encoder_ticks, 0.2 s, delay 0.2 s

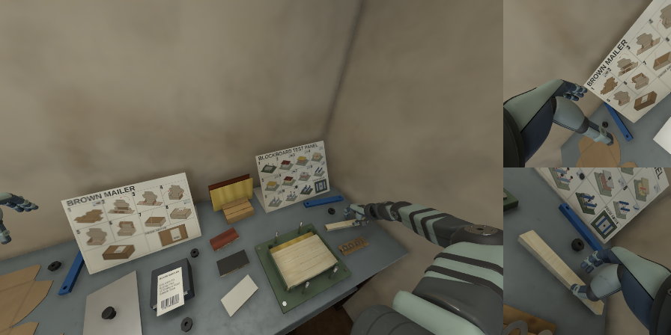R joints 136 85 4 68 14 -16 -82, 402 -647 48, 0 1 -100, 98 -19 0, 33, tips 13 17 104, 20 62 105, 5 63 105, -8 34 55. L joints 145 48 35 77 52 -20 -59, 581 403 359, 0 0 -100, -100 0 0, 81, tips 13 10 103, 18 -89 104, 3 -89 105, -11 -90 102. Torso joints 820. Base. Head -22 37. Camera 133 -34 717, 74 -30 -60, -38 -93 0
3593,3019,2090,2825,2206,1871,1119,33,13,17,104,20,62,105,5,63,105,-8,34,55,3702,2590,2451,2925,2641,1815,1371,81,13,10,103,18,-89,104,3,-89,105,-11,-90,102,820,0,0,2048,1795,2469

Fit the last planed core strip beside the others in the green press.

3338,2960,2172,2799,2034,1870,1242,33,13,17,104,20,61,105,5,63,105,-8,34,55,3704,2591,2451,2927,2642,1816,1371,81,13,10,103,18,-89,104,3,-89,105,-11,-90,102,820,0,0,2048,1795,2469
